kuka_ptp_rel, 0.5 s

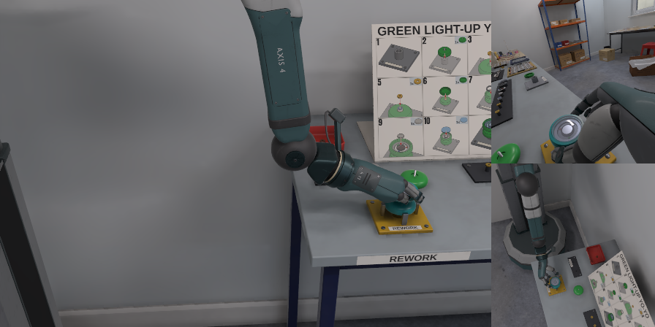R joints 11 103 68 -52 64, 670 -77 64, 66 43 -62, 55 -84 0, 36, tips 14 12 124, 15 80 125, 6 45 63. Torso joints 938. Camera 263 -808 627, 14 83 -53, 98 -17 -2

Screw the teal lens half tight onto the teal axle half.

PTP_REL {A1 -0.75, A2 -9.81, A3 0.97, A4 27.52, A5 -33.92}
GRIP(43.9)
SET_thumb({thumb_x 0.7, thumb_y -3.9, thumb_z 0.1})
SET_index({index_x 0.0, index_y 6.5, index_z 0.1})
SET_middle({middle_x 0.0, middle_y -0.8, middle_z 8.6})
